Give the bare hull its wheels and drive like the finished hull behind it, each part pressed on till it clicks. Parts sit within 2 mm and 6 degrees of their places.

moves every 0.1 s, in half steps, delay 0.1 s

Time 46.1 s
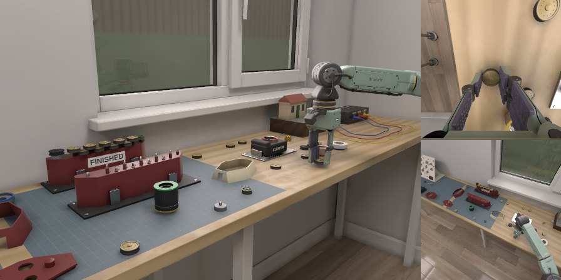C514 R583573501500600500433500574031e672523495

R500404500
R500400500
R500410500
R501430498
R500464500
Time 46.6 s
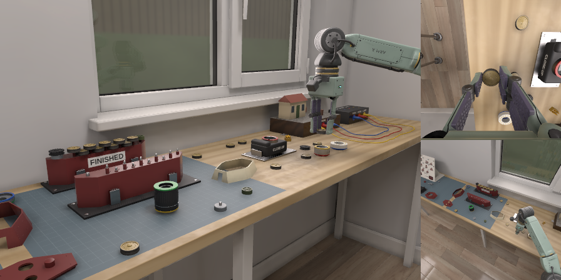C514 R583549501500600500433500574031e670512492

R498488499
hold
hold
hold
B503503500
B509509500
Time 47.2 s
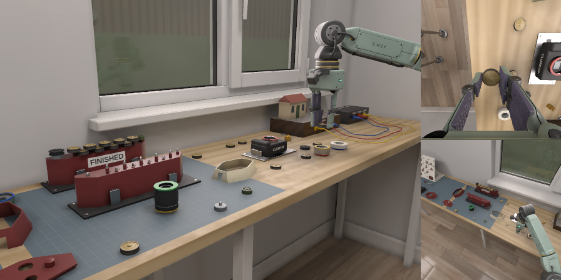C514 R583546501500600500432500574031e669510491

B517515500
B524521500
B530527500
B535532500
B540536500
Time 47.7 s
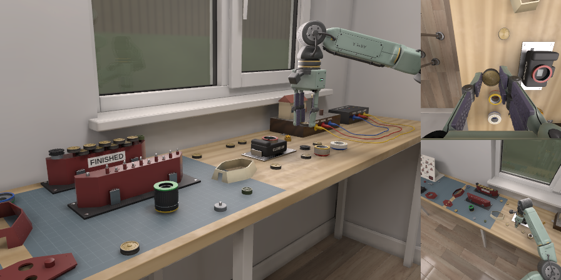C514 R566546506500600500433500574031e652510496

B543539499
B546541499
B547543500
B547543500
B547543500
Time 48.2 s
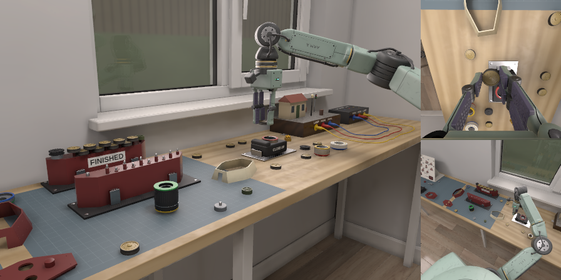C514 R538546515500600500433500574031e628510504

B544540499
B542537499
B538534500
B534531500
B528526500
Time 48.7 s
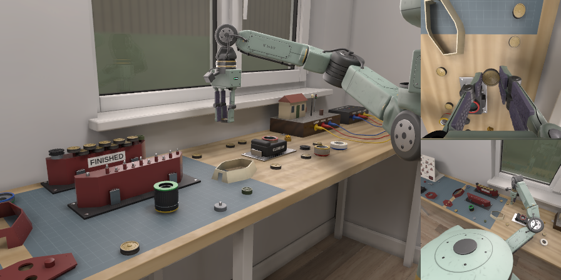C514 R510546525500600500433500574031e599510513

B521519500
B515513500
B509507500
hold
hold
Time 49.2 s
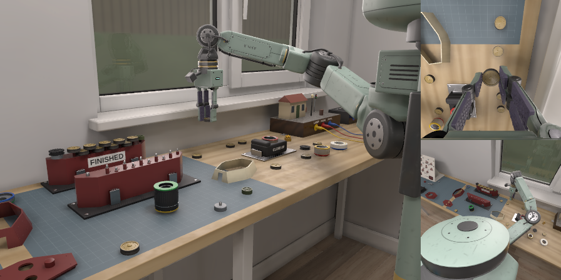C514 R498547528500600500433500574031e585510517

hold
hold
hold
hold
R493500487
R484500472
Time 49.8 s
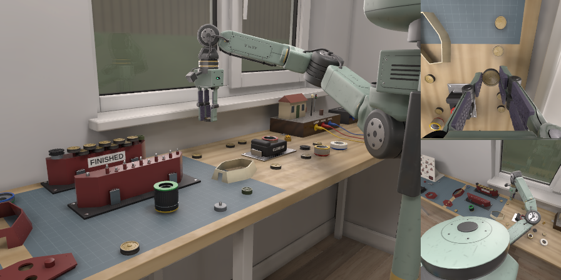C514 R499546528500600500433500574031e585510517

R475500451
R466500434
R456500418
R450502406
R447502400
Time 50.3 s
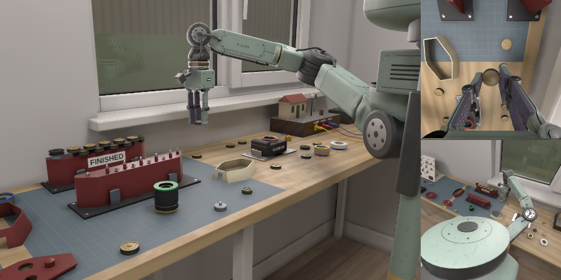C514 R489547509500600500433500574031e576508514

R447502400
R447500403
R449500404
R449500402
R450502403
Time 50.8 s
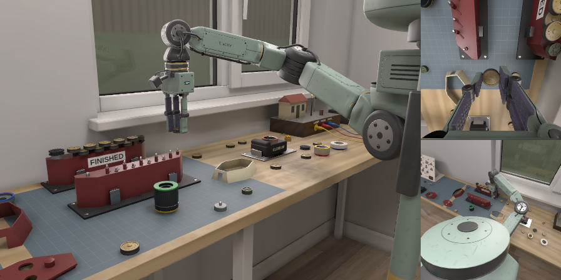C514 R476547486500600500433500574031e563507508

R450502403
R449500402
R449500407
R451500408
R456504418
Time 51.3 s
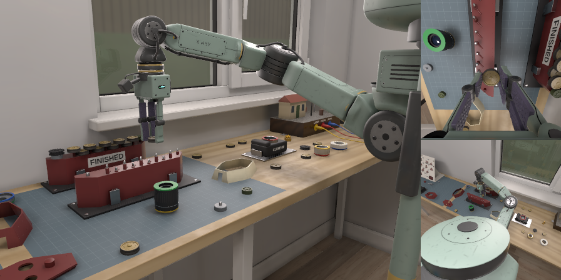C514 R463547461501600500433500574031e546506496

R463506428
R470510445
R479514460
R486516476
R494514488
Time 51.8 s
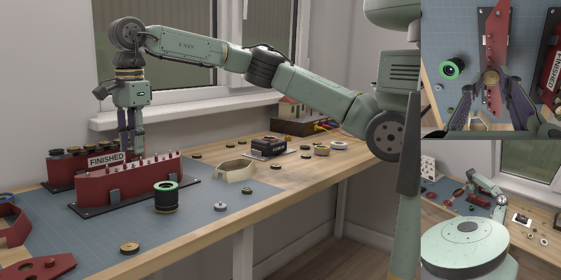C514 R455550445500600500433500574031e534507484

R498510496
R498506499
hold
R500502500
hold
hold
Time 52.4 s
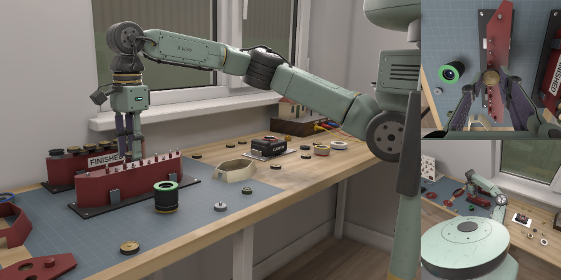C514 R454552444500600500433500574031e534508484

R501500498
hold
R501506498
R501512498
R500516500
R500514500
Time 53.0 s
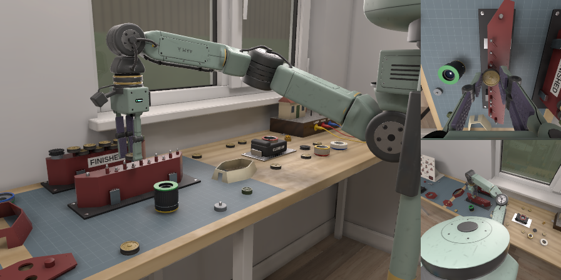C514 R455553444500600500433500574031e534508484

R500510500
R500508500
R500508500
R500510500
R500514500
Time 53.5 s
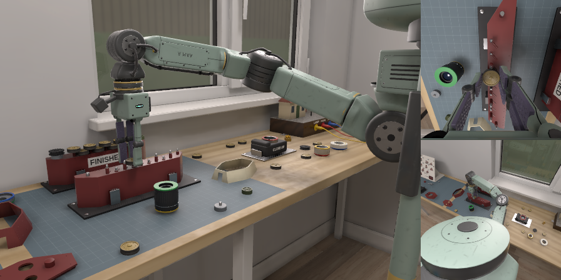C514 R455556444500600500433500574031e534509485

R500522500
R500526500
R500534500
R500536500
hold
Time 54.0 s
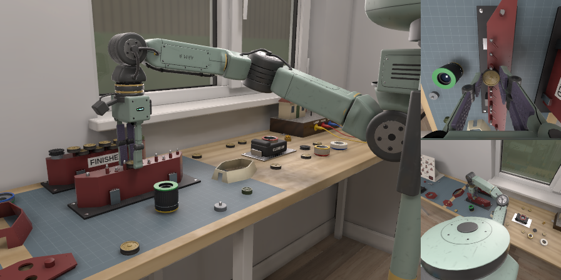C514 R455557444499600500433499574031e534510486

hold
R500520500
R500508500
R500500500
R498496499
hold
R500494500
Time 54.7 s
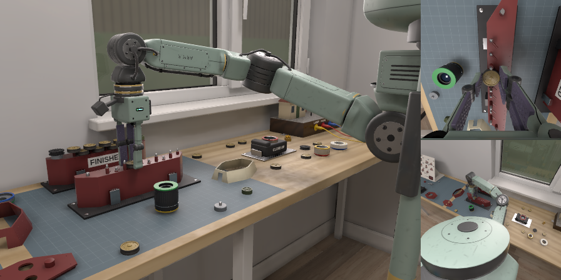C514 R455557444500600500433500574031e534510485

hold
hold
R500494500500500500515
hold
hold
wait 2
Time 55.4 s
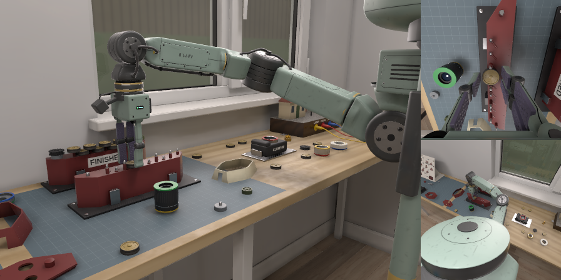C514 R455556444499600500433499574042e534510485

hold
R500488500
R500466503
R511454524
R525462561
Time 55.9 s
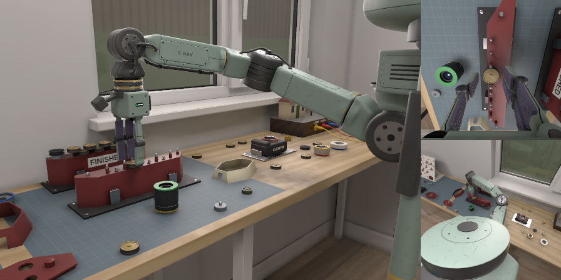C514 R455552444500600500433500574046e535507485

R536480591
R541492605
R545498606
R545500606
R544502608
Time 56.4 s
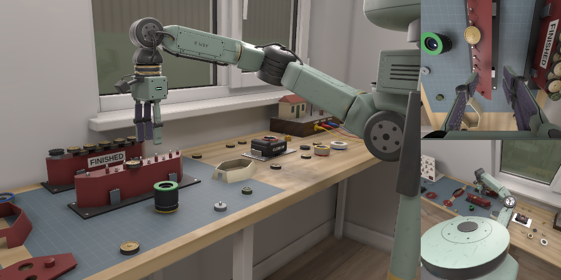C514 R464548466499600500433500574046e547506497

R544502608
R542500604
R542500607
R541500605
R542500607
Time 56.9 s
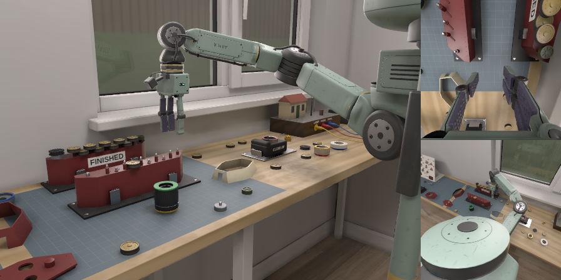C514 R475548494499600500433500574046e562508508

R544504605
R544510605
R538532593
R529562572
R517584542
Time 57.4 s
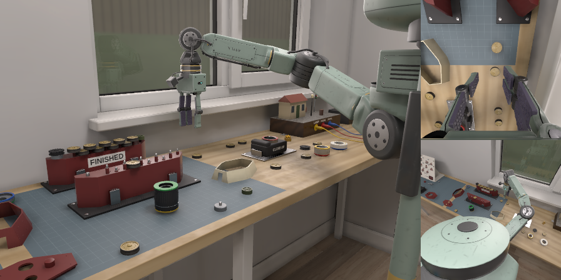C514 R486551521500600500433500574046e574511515

R506588518
R502576504
R500556500
R500532500
R498512499
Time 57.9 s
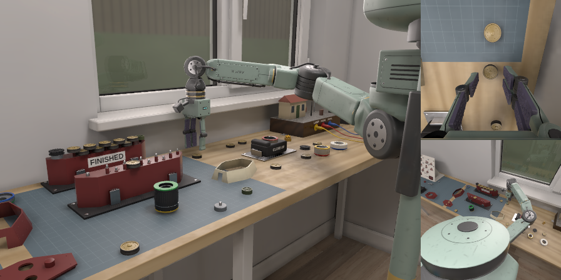C514 R488570527500600500433500574046e578520519

hold
hold
hold
R503508500
R503518500
R503524500
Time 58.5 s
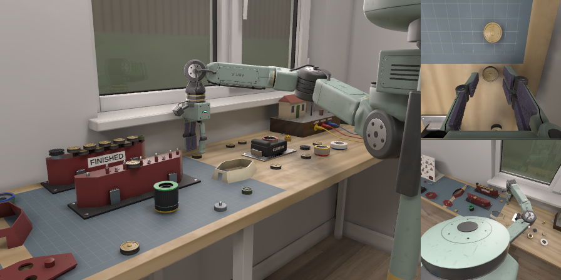C514 R488572526500600500433500574046e578521519

R500522500500498500460
R500516500500498500460
R500510500500500500460
R500504500500500500460
hold
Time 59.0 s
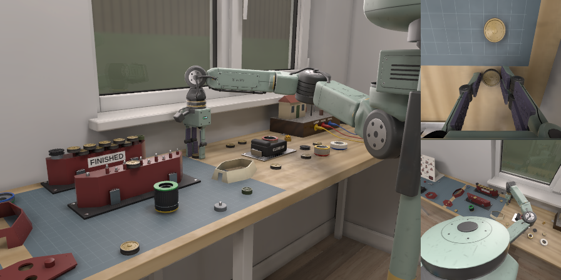C514 R489577526500600500432500574033e579523520

hold
hold
hold
R499490502
R499472502
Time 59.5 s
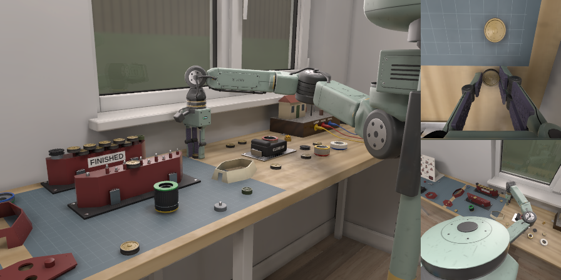C514 R489577526500600500432500573031e579523520

R500444500
R501422498
R498404496
R494398485
R484412453
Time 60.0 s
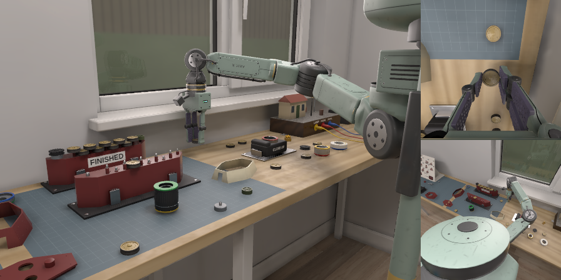C514 R489561526500600500432500574031e577516517

R473438422
R466470403
R464490396
R463500390
R463500390
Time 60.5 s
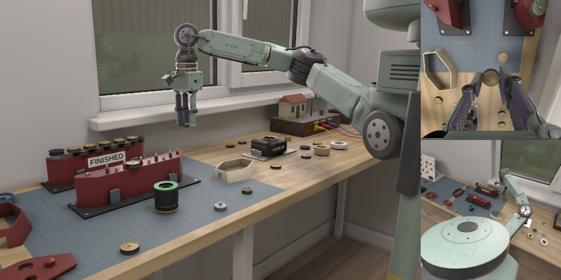C514 R482547507500600500432500573031e569508512

R463500390
R462502392
R463502393
R464500396
R465500400
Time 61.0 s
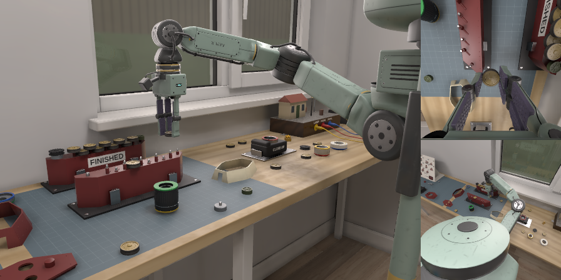C514 R472547478500600500432500573031e556506504

R469500405
R473504419
R477510433
R484516453
R490518471
